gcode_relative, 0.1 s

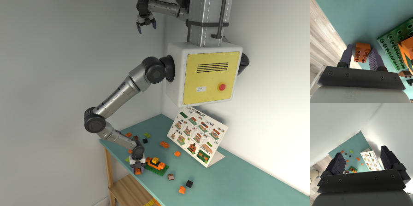R 548 118 806, 45 -27 -85, -2 -95 30, 94. L 94 308 17, 0 0 -100, -13 -99 0, 46. Base. Camera -818 513 947, 85 -29 -44, -31 -95 2

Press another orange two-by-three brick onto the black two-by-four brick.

T2 G91 G1 X0.0 Y0.1 Z-0.3 A0.0 B0.0 C0.0 S5.6
